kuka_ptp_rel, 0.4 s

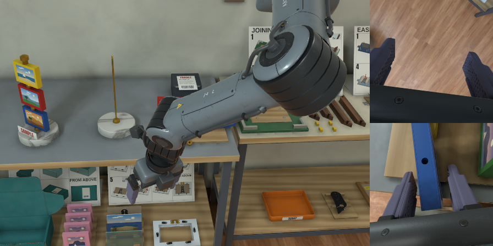R joints -27 46 -64 84 35 3 -146, 117 -257 56, 60 31 -73, 46 -89 -1, 44. L joints -21 82 -27 117 -31 -14 -131, 287 374 243, 22 -27 -94, -78 -62 0, 94. Torso joints 713. Base. Camera 140 1102 953, 8 -82 -57, -99 -13 4

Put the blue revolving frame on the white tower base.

R: PTP_REL {A1 -0.02, A2 -0.01, A3 0.00, A4 -0.10, A5 0.03, A6 0.14, A7 0.05}
R: GRIP(4.0)
